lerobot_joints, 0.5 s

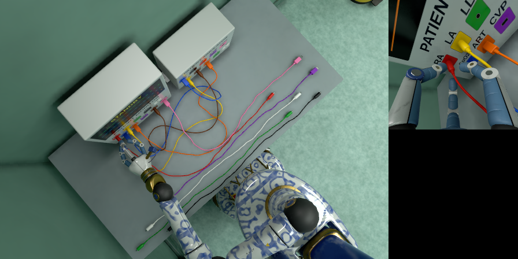R joints -90 94 -81 100 142 15 130, 656 316 116, 95 1 -31, -31 -1 -95, 29, tips 0 -22 147, 20 10 147, -20 11 147. Torso joints 563. Base. Camera 453 126 1274, 6 -5 -100, -66 -75 0
{"j1.pos": -90.0, "j2.pos": 94.0, "j3.pos": -81.1, "j4.pos": 99.9, "j5.pos": 142.5, "j6.pos": 15.0, "j7.pos": 130.3, "grip.pos": 20, "thumb_x.pos": 0.0, "thumb_y.pos": -21.9, "thumb_z.pos": 147.2, "index_x.pos": 19.7, "index_y.pos": 10.3, "index_z.pos": 146.8, "middle_x.pos": -19.8, "middle_y.pos": 11.1, "middle_z.pos": 146.7, "t1.pos": 562.8, "forward.pos": 0.0, "left.pos": 0.0, "turn_left.pos": 0.0}

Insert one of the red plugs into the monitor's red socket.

{"j1.pos": -98.6, "j2.pos": 88.4, "j3.pos": -78.2, "j4.pos": 112.3, "j5.pos": 140.7, "j6.pos": 11.2, "j7.pos": 130.4, "grip.pos": 18, "thumb_x.pos": 0.0, "thumb_y.pos": -20.5, "thumb_z.pos": 147.0, "index_x.pos": 18.4, "index_y.pos": 10.4, "index_z.pos": 146.5, "middle_x.pos": -18.4, "middle_y.pos": 10.9, "middle_z.pos": 146.3, "t1.pos": 562.8, "forward.pos": -0.2, "left.pos": 0.0, "turn_left.pos": 0.0}
